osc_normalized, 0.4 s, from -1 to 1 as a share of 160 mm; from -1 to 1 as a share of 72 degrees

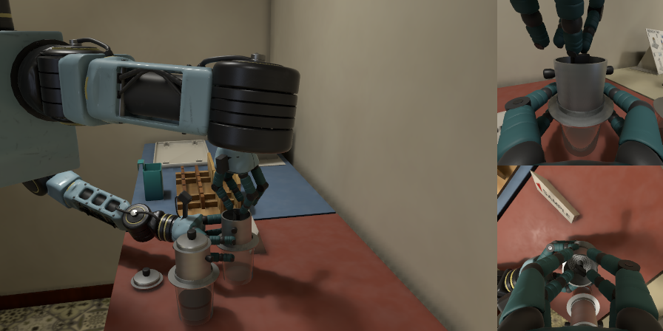R 363 -274 170, 17 2 -99, 12 -99 0, 18, tips 18 -17 131, 19 17 131, -19 17 131, -19 -17 131. L 343 -272 90, 43 -90 -4, -90 -43 0, 55, tips 19 36 131, 19 -36 131, -19 -39 131, -19 41 131. Base. Camera -188 -780 498, 71 63 -32, 66 -75 0

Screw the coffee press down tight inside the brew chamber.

[-0.013, 0.034, -0.068, -0.002, 0.000, 0.262, 0.91, 0.000, 0.021, 0.017, 0.000, 0.003, 0.014, 0.000, -0.011, 0.016, 0.000, -0.032, 0.016, 0.000, 0.000, 0.000, 0.000, 0.000, 0.000, 0.27, 0.000, 0.000, 0.000, 0.000, 0.000, 0.000, 0.000, 0.000, 0.000, 0.000, 0.000, 0.000, 0.000, 0.000, 0.000]
